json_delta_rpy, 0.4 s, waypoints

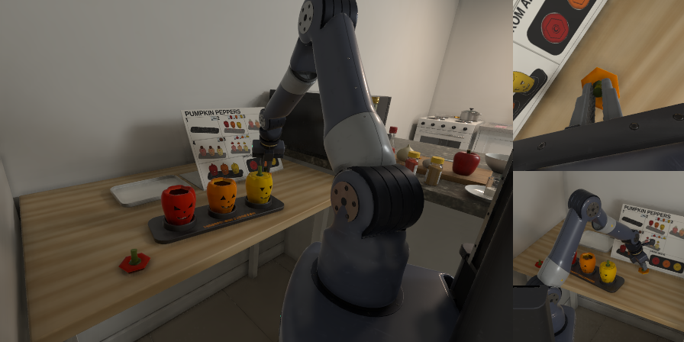R 392 -437 926, 17 -38 -91, -91 -42 0, 12. Base. Camera 117 431 1237, 32 -89 -33, -93 -35 5

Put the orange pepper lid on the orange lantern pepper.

{"arm": {"position": {"x": 10.3, "y": 57.4, "z": 80.0}, "rotation": {"roll": 0.0, "pitch": 0.2, "yaw": 2.3}, "grip": 0.07}, "base": {"forward": 0.1, "left": 0.0, "turn_left": 0.0}}
